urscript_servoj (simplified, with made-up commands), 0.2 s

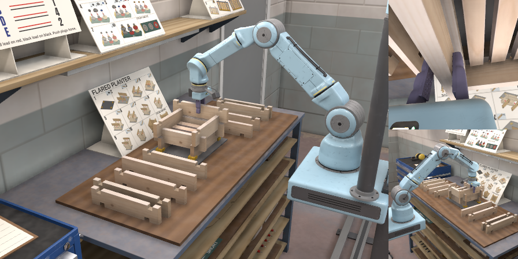R joints 5 44 4 81 -21 64 -17, 655 -22 147, 0 0 -100, 0 100 0, 27. Torso joints 578. Base. Camera -176 1524 795, 45 -81 -39, -88 -48 0
servoj([0.0815, 0.7665, 0.0731, 1.4223, -0.3623, 1.1176, -0.2973])
rq_move(158)
set_torso([0.578])
set_base([0.000, 0.000, 0.0000])

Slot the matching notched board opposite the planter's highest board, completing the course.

servoj([0.0777, 0.7511, 0.0729, 1.4128, -0.3693, 1.1468, -0.3050])
